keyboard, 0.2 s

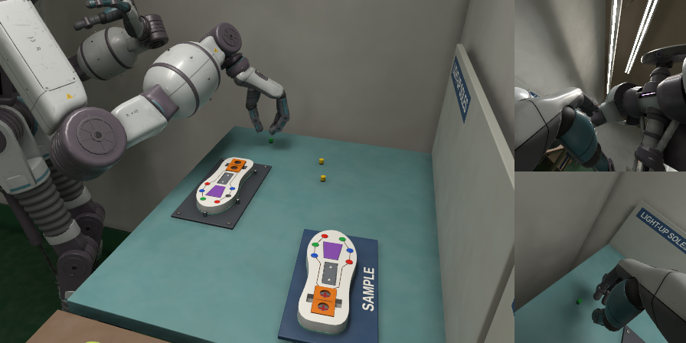R 32 458 1099, 1 100 -2, 99 -1 -12, 17, tips 21 39 153, 34 77 155, 9 76 155. L -437 180 1164, -78 0 -63, -52 57 64, 119, tips 21 13 152, 30 -130 154, 6 -130 154. Base. Camera 525, 1 48 88, 100 -1 0

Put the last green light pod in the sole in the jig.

R> d5 f10 w17 q3 x1
